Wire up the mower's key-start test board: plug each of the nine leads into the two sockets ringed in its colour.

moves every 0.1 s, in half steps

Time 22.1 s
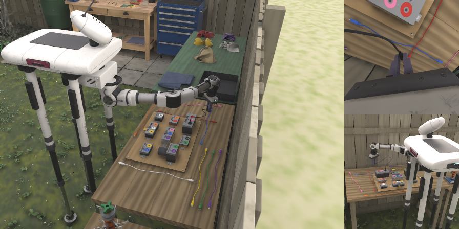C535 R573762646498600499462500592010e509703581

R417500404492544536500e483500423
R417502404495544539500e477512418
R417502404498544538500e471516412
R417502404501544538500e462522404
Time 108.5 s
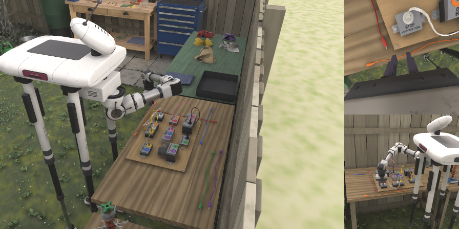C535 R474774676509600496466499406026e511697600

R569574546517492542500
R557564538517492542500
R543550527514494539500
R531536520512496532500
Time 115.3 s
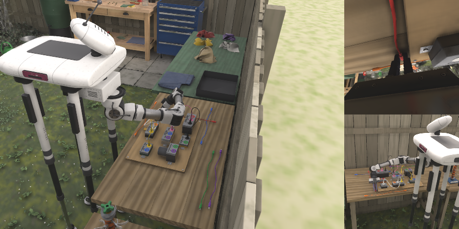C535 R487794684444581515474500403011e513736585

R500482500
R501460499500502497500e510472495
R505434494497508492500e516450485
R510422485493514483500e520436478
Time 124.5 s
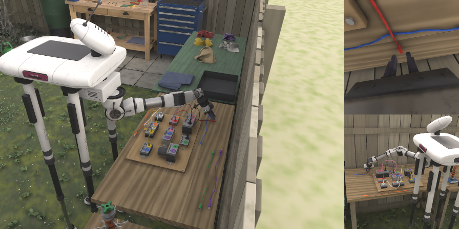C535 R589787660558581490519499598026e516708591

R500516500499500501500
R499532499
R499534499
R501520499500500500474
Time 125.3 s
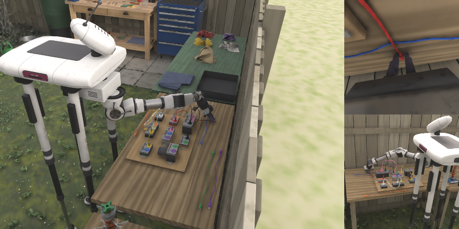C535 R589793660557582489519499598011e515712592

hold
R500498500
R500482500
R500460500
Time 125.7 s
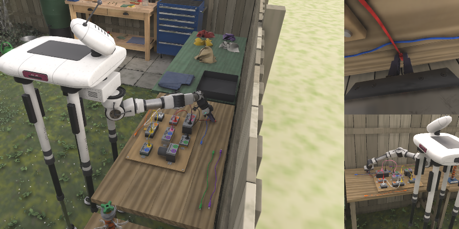C535 R588792660557582489519499598010e515711592

R499434499502504510500
R496418496504506522500e502458491
R491416495508508536500e500464492
R483426495513510546500e499476501
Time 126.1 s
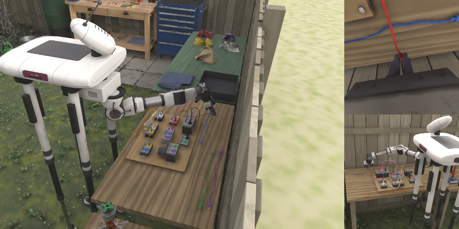C535 R588779660548587490522500598010e516704590

R473438492514512553500
R464444489516512554500
R454452486517512553500
R447462482517512553500
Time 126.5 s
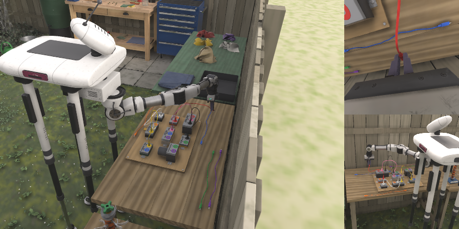C535 R580765658509600498530499595010e516703590

R439474478519514554500
R436484475520514553500
R435490474520512553500
R432496474523512553500e514530445
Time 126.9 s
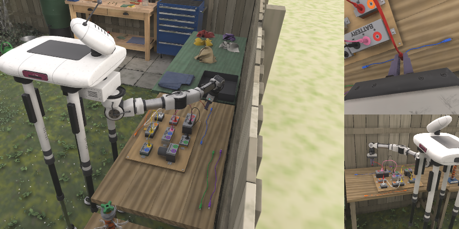C535 R568761653473595513539499592010e518706583

R431500476523512553500e509536436
R431502476524514551500e509544427
R432504474525512550500
R436502475525512547500
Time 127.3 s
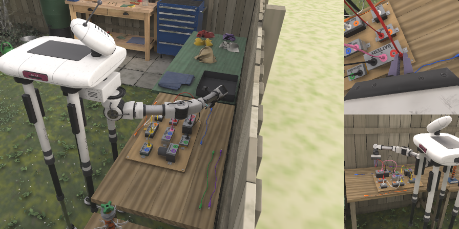C535 R554761647443576531547499588010e520715569

R448508480522510538500
R465510488514508529500
R483508495508504515500
hold
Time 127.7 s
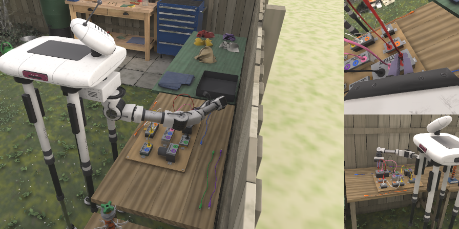C535 R547762644431559542552500586011e519725560

hold
R500500500500500500500
hold
hold
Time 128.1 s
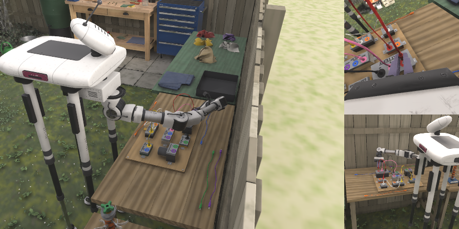C535 R547762644431559542552499586011e519725560

hold
R500514500501500501500
R501528499
R501530499500500503500
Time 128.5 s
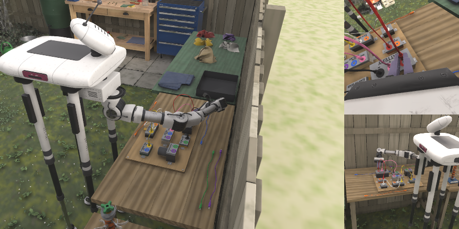C535 R547765644430558543552499586011e518727561

R501520499
R500514500
R500514500
R499518501
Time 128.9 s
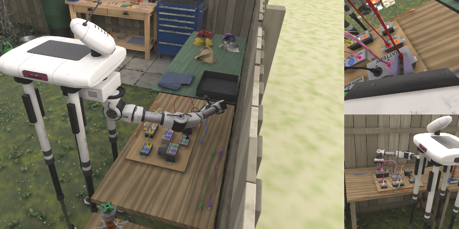C535 R547768644430557542552500586011e518728562

R497526503
R497528503
R497530503
R497530503
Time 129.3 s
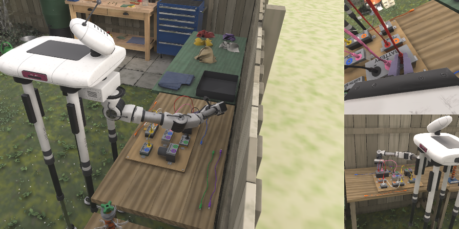C535 R547770644430556543552499586011e518730562

hold
hold
R499510501
R500500500e503490494
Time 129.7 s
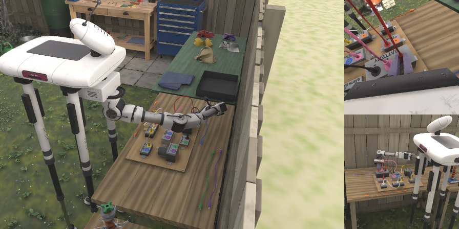C535 R547770644429556543552499586011e518730562

R500498500e503488494
hold
hold
hold
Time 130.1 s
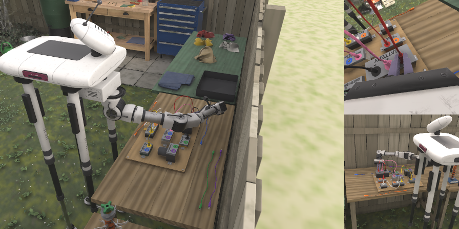C535 R547770644430557542552500586011e518728562

R500498500500500500515
hold
hold
hold
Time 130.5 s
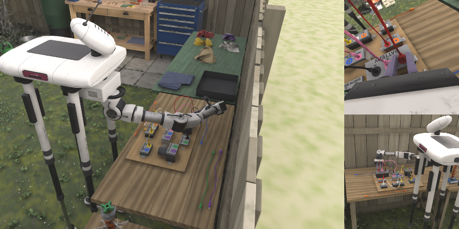C535 R547770644430557542552500586026e518728562

R501500499
R512492492
R525480484
R533472481
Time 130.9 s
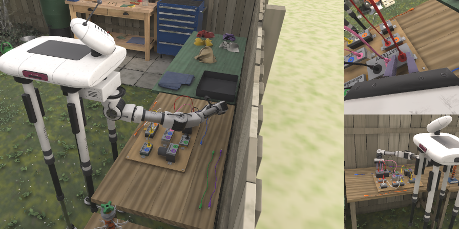C535 R549768642430557542552500586026e518727563

R534470480
R525464484494500489500
R512458492484500473500
R503456497478498464500
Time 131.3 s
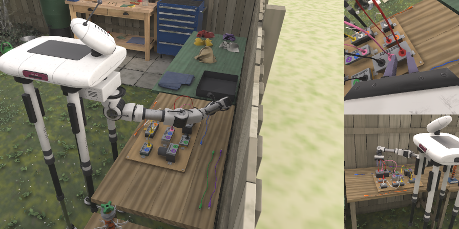C535 R554761640435565540552499586026e519721562

R501462499477498463500e502434464
R501468501477500463500
R503468500477500460500
R501466499478500462500
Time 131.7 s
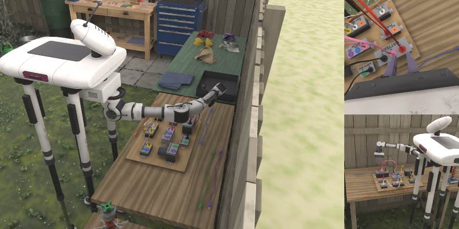C535 R554753640455585527551499586026e520708556

R501470499477500463500
R501472499477500463500
R501472499477500463500
R505476486486500474500e494454489
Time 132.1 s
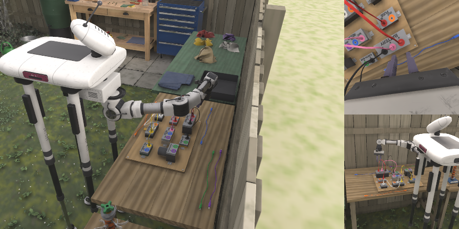C535 R555748639477596514551500586026e518696555

R511484467494500489500e495470479
R521488444497508495500
R526488426492516491500
R528488421488528484500
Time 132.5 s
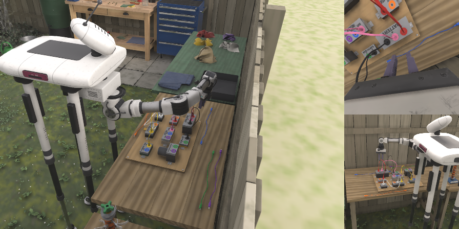C535 R558744629489599508556499583026e517690547

R528494423483536480500
R534504429477544477500e483462474
R542506432475546477500e488460495
R546504436472548478500
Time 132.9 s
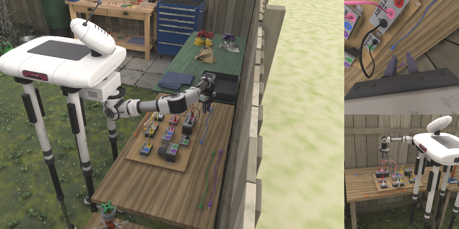C535 R565744615505600495577500564026e513683541

R547504438469548480500
R542514441469548483500
R532528443467546486500
R514548454467546489500e514512547
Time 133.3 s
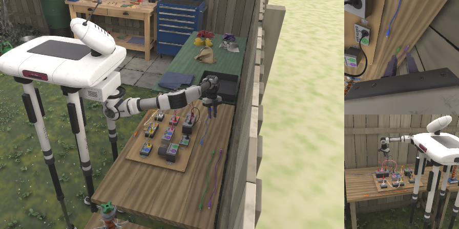C535 R574747602511595471594500535026e514681547

R498562469465548491500e516524557
R483570483464548495500e518540564
R475572491464546498500e521556572
R470572497465546501500e516560576
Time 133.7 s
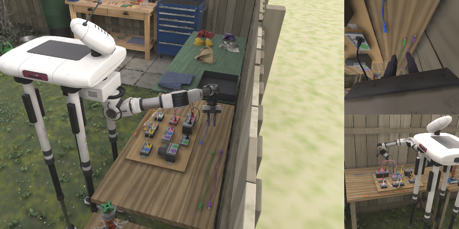C535 R572761598500585447600500501026e518689559

R467570500468544503500
R468570503473536503500
R468570503480528504500
R469568502489516503500
